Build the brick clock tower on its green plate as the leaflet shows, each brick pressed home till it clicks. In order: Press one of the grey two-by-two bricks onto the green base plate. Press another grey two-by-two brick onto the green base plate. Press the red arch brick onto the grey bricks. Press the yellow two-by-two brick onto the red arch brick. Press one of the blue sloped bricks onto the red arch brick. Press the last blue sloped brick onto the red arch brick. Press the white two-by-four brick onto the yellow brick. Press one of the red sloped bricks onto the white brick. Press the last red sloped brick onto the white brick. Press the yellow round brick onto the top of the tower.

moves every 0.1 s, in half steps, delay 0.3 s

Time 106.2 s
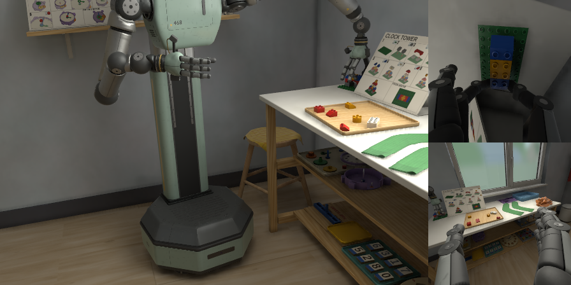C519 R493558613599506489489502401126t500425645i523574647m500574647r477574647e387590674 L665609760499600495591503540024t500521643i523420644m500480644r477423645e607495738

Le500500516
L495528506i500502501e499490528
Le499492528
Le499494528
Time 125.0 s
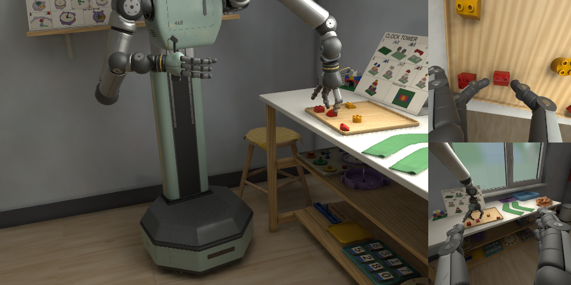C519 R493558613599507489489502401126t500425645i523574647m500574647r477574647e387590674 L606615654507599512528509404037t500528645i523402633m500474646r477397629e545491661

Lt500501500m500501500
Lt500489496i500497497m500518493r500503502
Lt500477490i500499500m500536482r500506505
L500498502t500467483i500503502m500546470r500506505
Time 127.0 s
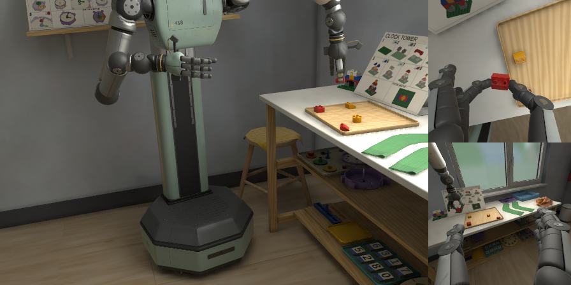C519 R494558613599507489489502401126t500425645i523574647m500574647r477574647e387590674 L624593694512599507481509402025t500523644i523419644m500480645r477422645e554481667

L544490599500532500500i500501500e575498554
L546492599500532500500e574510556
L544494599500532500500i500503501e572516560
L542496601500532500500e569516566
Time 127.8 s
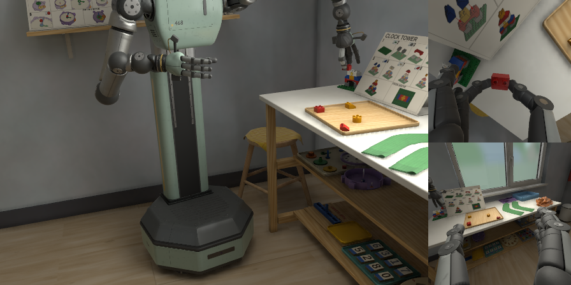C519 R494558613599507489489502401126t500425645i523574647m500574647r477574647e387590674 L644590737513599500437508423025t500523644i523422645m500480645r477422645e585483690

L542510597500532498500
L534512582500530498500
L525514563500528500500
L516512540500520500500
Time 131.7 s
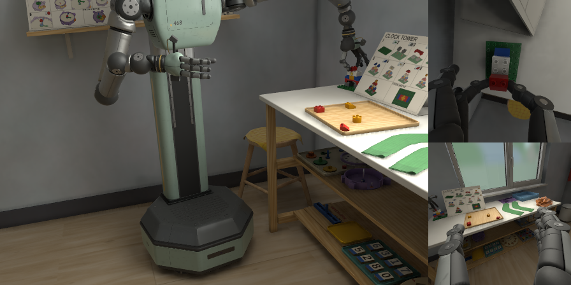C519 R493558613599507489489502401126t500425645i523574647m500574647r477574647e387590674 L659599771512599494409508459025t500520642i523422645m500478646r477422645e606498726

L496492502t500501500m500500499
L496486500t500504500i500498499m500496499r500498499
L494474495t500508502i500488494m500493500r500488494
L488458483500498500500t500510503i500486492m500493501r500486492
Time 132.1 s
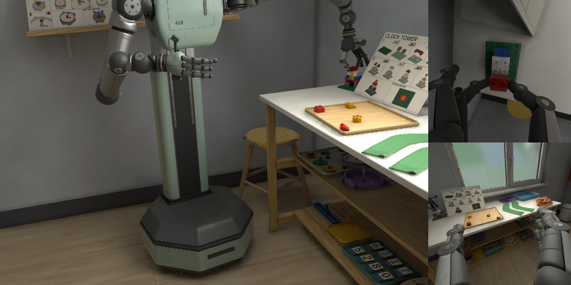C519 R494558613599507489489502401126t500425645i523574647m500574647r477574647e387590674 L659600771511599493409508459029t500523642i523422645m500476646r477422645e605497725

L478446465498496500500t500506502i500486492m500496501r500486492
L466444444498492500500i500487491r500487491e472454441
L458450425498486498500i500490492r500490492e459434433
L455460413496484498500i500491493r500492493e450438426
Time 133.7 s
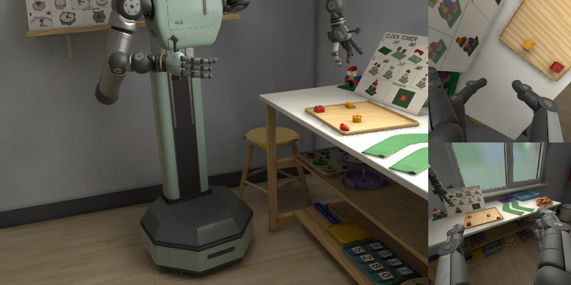C519 R494558613599507489489502401126t500425645i523574647m500574647r477574647e387590674 L631581707516598492427506432045t500532644i523397629m500469646r477398629e567474678

L464510400498486500500
L464512400496484500500
L468514402496484498500
L468516400496486498500
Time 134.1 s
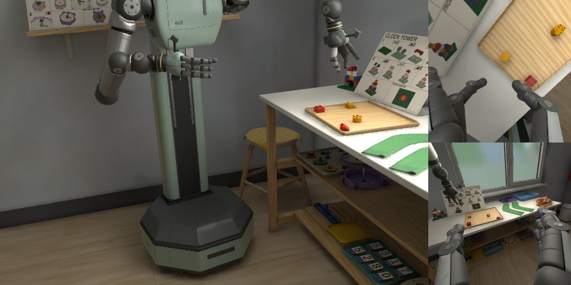C519 R494558613599507489489502401126t500425645i523574647m500574647r477574647e387590674 L623583684518598492435506424045t500532644i523397629m500469646r477398629e550475669

L468516400498486498500
L470518402498486498500e465510490
L470520400496486498500e484496498
L474522401496486498500e492500499
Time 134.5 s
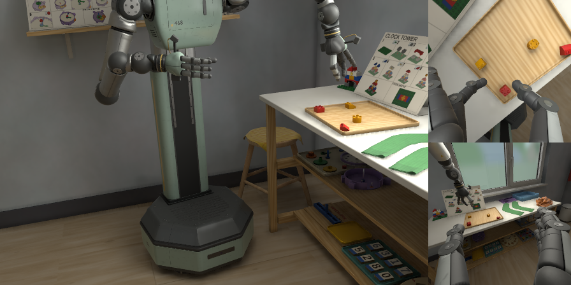C519 R493558613599507489489502401126t500425645i523574647m500574647r477574647e387590674 L616586662521598492445505417045t500532644i523397629m500469646r477398629e537478663

L474524403496486498500e498512496
L474530401496486498500e501524492
L476532401496486498500
L478538405498486498500
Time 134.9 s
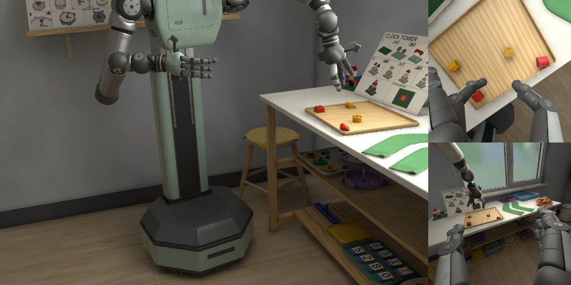C519 R493558613599507489489502401126t500425645i523574647m500574647r477574647e387590674 L610591640523597493454505411045t500532644i523397629m500469646r477398629e532479662

L479544409498486498500
L484546428496486498500
L489542449496486498500e511556491
L493534473498490498500
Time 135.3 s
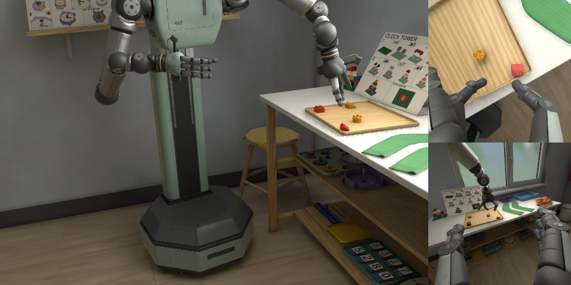C519 R493558613599507489489502401126t500425645i523574647m500574647r477574647e387590674 L605599618525597495465504407045t500532644i523397629m500469646r477398629e533486660

L497524490498496498500
L500510500
hold
hold
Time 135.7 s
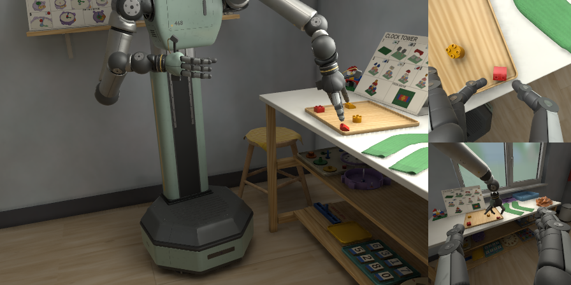C519 R493558613599507489489502401126t500425645i523574647m500574647r477574647e387590674 L603608608527596497473504404045t500532644i523397629m500469646r477398629e535497658

hold
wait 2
L502498504
L504498504
hold
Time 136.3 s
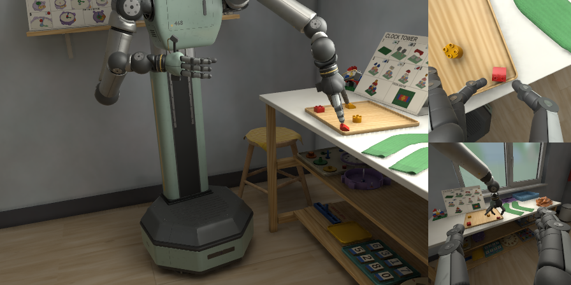C519 R493558613599507489489502401126t500425645i523574647m500574647r477574647e387590674 L603609608527596496473503404045t500532644i523397629m500469646r477398629e535498658

hold
hold
hold
Le512494503
hold
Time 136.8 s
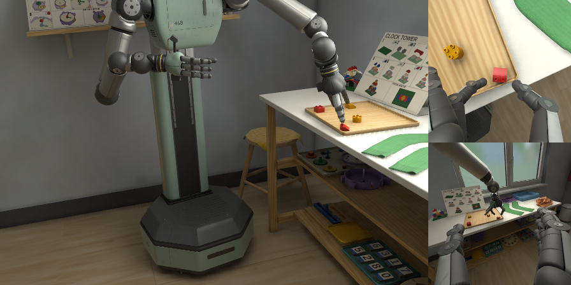C519 R493558613599507489489502401126t500425645i523574647m500574647r477574647e387590674 L604609608527596496473503404045t500532644i523397629m500469646r477398629e535498658

L502504502t500498500m500502500e516496504
L508518505500498500500t500496500m500505500e516520500
L510528505
L506536505t500496500m500505500
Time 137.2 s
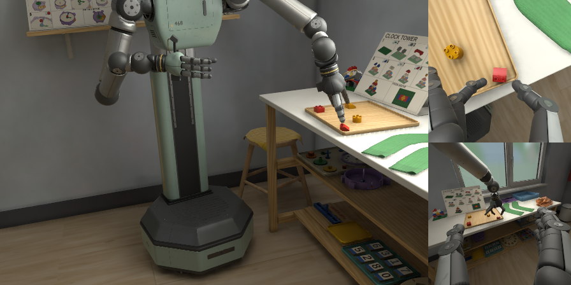C519 R493558613599507489489502401126t500425645i523574647m500574647r477574647e387591674 L604609608527596496473503404045t500532644i523397629m500469646r477398629e536497658

L504530502t500496500m500504500
L502522502m500504500
L502510502t500496500m500504500
Lt500496500m500504500
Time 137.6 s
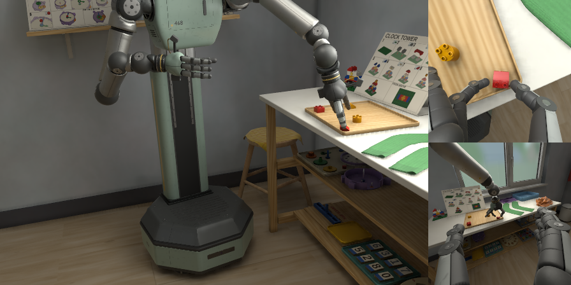C519 R493558613599507489489502401126t500425645i523574647m500574647r477574647e387590674 L606615608527596496474504404036t500528644i523397629m500474646r477398629e539501658

L500500504m500504500
Lm500506499
Lt500485495i500503502m500525490r500504503
L500498502t500473488i500506505m500540477r500506505
L500494502t500468484i500506505m500545471r500506505
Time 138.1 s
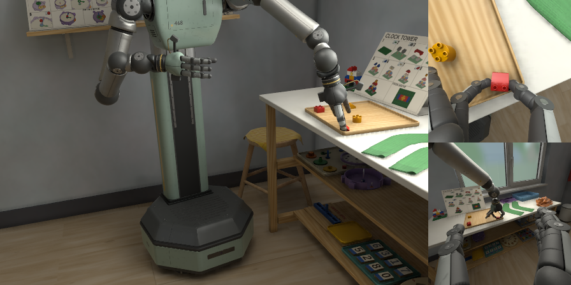C519 R493558613599507489489502401126t500425645i523574647m500574647r477574647e387590674 L606618609528596496474503404029t500525645i523397629m500478647r477398629e540504658

L500484504i500506505r500506505
L499472512t500467484i500506505m500545472r500506505
L497454528500502500500t500468484i500507505m500545471r500507505
L495444548500506500500i500507505r500507504
L496440572500510500500
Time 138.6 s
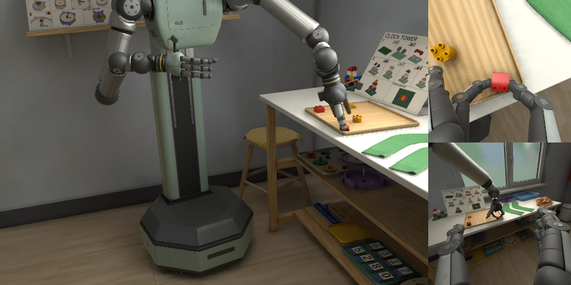C519 R493558613599507489489502401126t500425645i523574647m500574647r477574647e387590674 L606617609527596496474504403025t500523644i523403634m500481646r477404635e539503658

L496444590500512500500i500505503r500506503e473430511
L500450599500514500500r500507504e496418522
L503458601502514500500e509422527
L507466603502514500500i500503502r500507503e508442523
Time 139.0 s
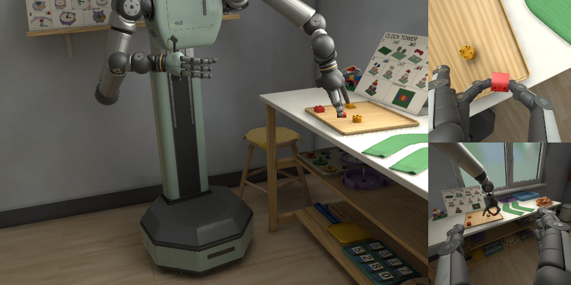C519 R493558613599507489489502401126t500425645i523574647m500574647r477574647e387590674 L605606618527596495470503405025t500523644i523411640m500481646r477412640e532492658

L509468606502516500500e510452521
L511470606502516502500e516460522
L513472606500514502500e522468520
L517476604500514500500i500499499e526476517
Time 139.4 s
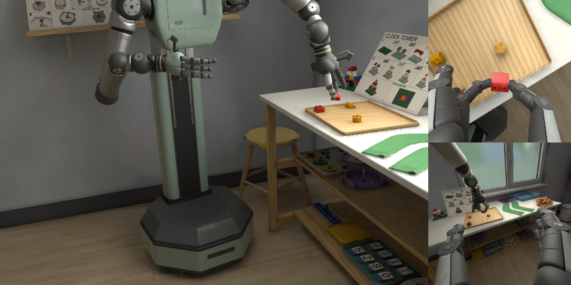C519 R493558613599507489489502401126t500425645i523574647m500574647r477574647e387590674 L605596639527596492460503409025t500523644i523415642m500481646r477419644e531475663

L521478605500514500500e531486513
L523480605500516500500
L525482603502516500500i500502501
L529484602502514500500
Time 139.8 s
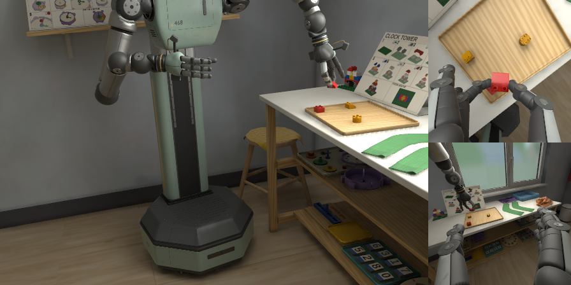C519 R493558613599507489489502401126t500425645i523574647m500574647r477574647e387590674 L607590662526596489449503414024t500523644i523416643m500481646r477422645e535467668

L531486604500514500500
L535488602500514502500e585486547
L540488601500516500500e585488553
L542490601500516500500e584494557
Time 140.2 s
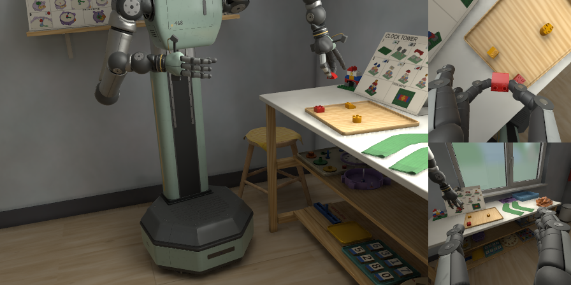C519 R493558613599507489489502401126t500425645i523574647m500574647r477574647e387590674 L613587685524596486440504420024t500523644i523417643m500481646r477422645e546464673

L542490599502516500500e580500559
L546492595502516500500e578504565
L550494594500514500500
L552496594500514500500
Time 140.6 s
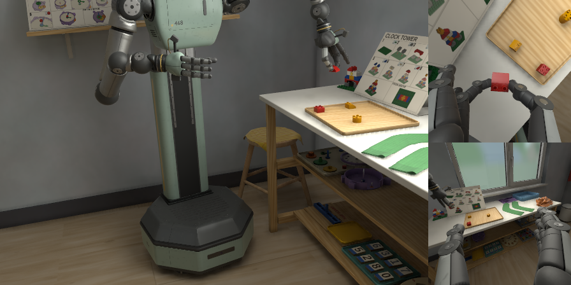C519 R494558613599507489489502401126t500425645i523574647m500574647r477574647e387590674 L621584707522596483431503428024t500523644i523418644m500481646r477422645e564462684

L555498590500516500500
L557502589500516498500
L561504587500514498500e558526581
L566508583500514500500e553530584
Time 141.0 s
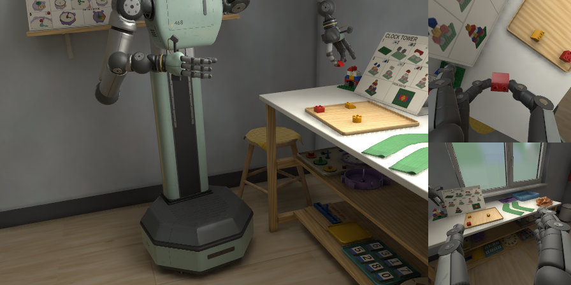C519 R494558613599507489489502401126t500425645i523574647m500574647r477574647e387590674 L632583727520596481423503436024t500523644i523418644m500481646r477422645e581463699

L566512579500514500500e549538584
L568518578500514498500e545544585
L565524567500514498500e539548583
L555530552500514498500e531548572
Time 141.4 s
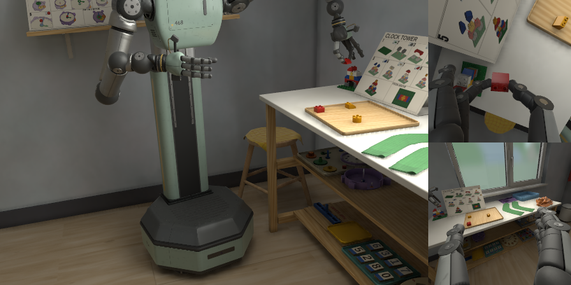C519 R494558613599507489489502401126t500425645i523574647m500574647r477574647e387590674 L646585746517596478416503446024t500523644i523418644m500481646r477422645e594469717

L539530534500512498500
L518524516500508498500
L506516505500504498500
L500506500
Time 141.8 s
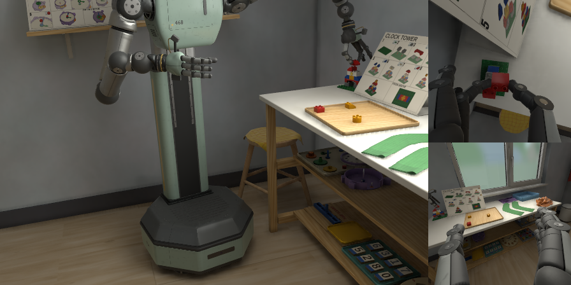C519 R494558614599507489489502401126t500425645i523574647m500574647r477574647e387590674 L660591761515596477411503455024t500523644i523418644m500481646r477422645e603480735

hold
hold
hold
hold
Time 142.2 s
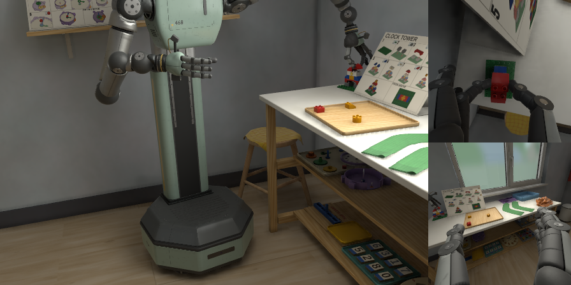C519 R494558613599507489489502401126t500425645i523574647m500574647r477574647e387590674 L663595763514596476409503459024t500523644i523418644m500481646r477422645e604484739

L496496500
L494496499
hold
hold
hold
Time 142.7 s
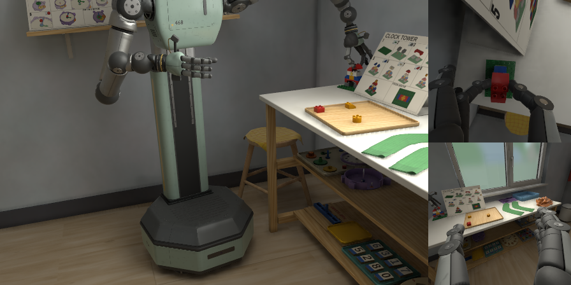C519 R494558613599507489489502401126t500425645i523574647m500574647r477574647e387590674 L662595763515596476409504459024t500523644i523418644m500481646r477422645e604484739

L497506506
L497512512502502500500
L499512512
L499508506500500498500
L496504500
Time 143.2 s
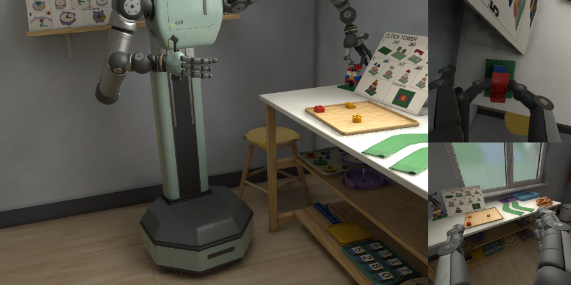C519 R494558613599507489489502401126t500425645i523574647m500574647r477574647e387590674 L662596764514596476409504459024t500523644i523418644m500481646r477422645e604484739

L492500497
L496500498
L502500498
L502504502
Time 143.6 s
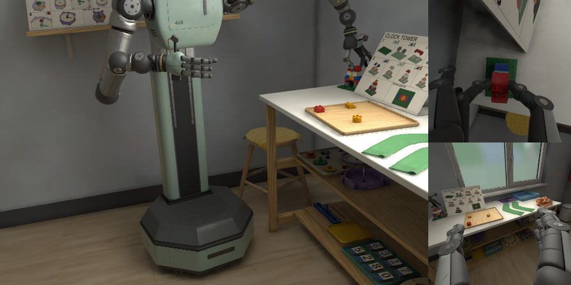C519 R494558613599507489489502401126t500425645i523574647m500574647r477574647e387590674 L662598765515596477409505459024t500522644i523418644m500480646r477422645e605486740

L497512506
L495524506
L496534504
L498532504
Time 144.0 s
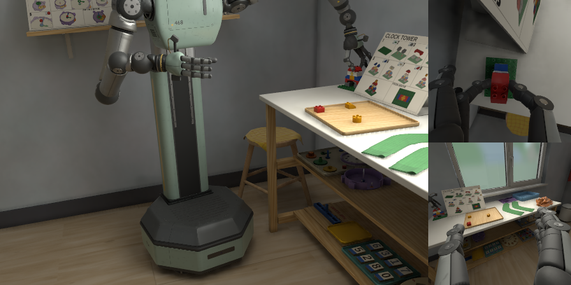C519 R494558613599507489489502401126t500425645i523574647m500574647r477574647e387590674 L662598764515596477409505460024t500522644i523418644m500481646r477422645e605486740

hold
L499530506
L499530506
L499528506t500478491i500501500m500538481
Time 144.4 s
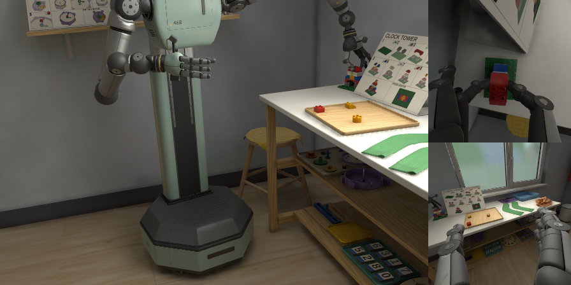C519 R493558613599506489489502401126t500425645i523574647m500574647r477574647e387590674 L662599764516596477409506460024t500520642i523418644m500479645r477422645e605488740

L500518504t500492498m500515496
L498508504t500501500i500499500m500501500
L498502502i500499500m500501500
L498500502t500501500m500501500
L498494500m500501500
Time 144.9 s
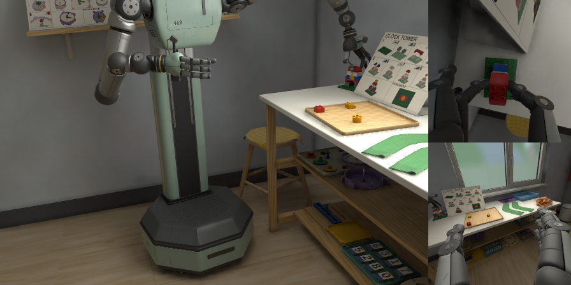C519 R493558613599507489489502401126t500425645i523574647m500574647r477574647e387590674 L662599764516596477409505460026t500521642i523419644m500478646r477422645e605488740

L496492500t500502500i500499499m500498500r500498499
L496484500t500507501i500493495m500493500r500491496
L494474499t500510501i500489493m500492500r500487493
L488454495t500508502i500487491r500483490e489466489
